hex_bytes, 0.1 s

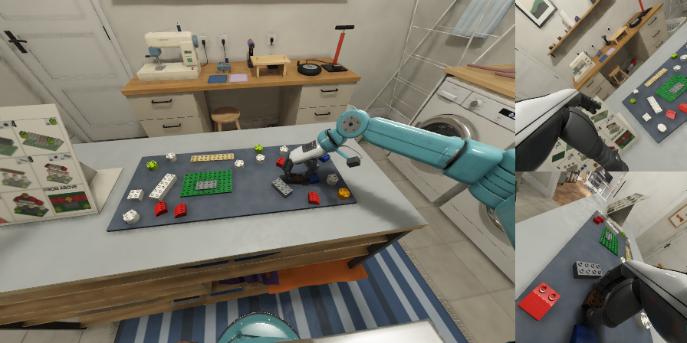R 132 425 374, 1 100 0, -99 1 13, 29, tips 15 24 125, 24 68 126, 6 68 126. L -439 83 167, 0 100 0, 12 0 -99, 96, tips 15 12 123, 21 -106 124, 4 -106 125. Base. Head -7 47. Camera 1316, 0 73 68, 100 0 0

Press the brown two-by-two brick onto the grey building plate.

8018027E3800800800DD880C87D7E27FA7C67F48007D27EA800800800800800800000800800800800800800800800800800800800800800
